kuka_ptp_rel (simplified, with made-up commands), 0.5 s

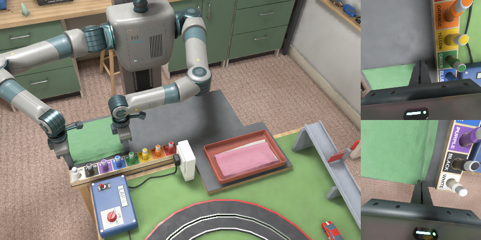R joints 114 70 -122 110 -86 78 -52, 518 -462 14, 0 0 -100, 100 0 0, 2. L joints 88 -12 -90 77 89 -89 -1, 521 -222 14, -1 -1 -100, 100 -1 -1, 2. Torso joints 558. Camera 1376 -290 1130, -62 23 -75, 33 94 1

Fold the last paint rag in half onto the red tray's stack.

R: PTP_REL {A1 0.29, A2 0.07, A3 0.22, A4 0.15, A5 0.15, A6 0.43, A7 0.08}
R: GRIP(0.9)
L: PTP_REL {A1 0.22, A2 -0.06, A3 0.23, A4 0.02, A5 0.13, A6 -0.20, A7 0.07}
L: GRIP(0.9)
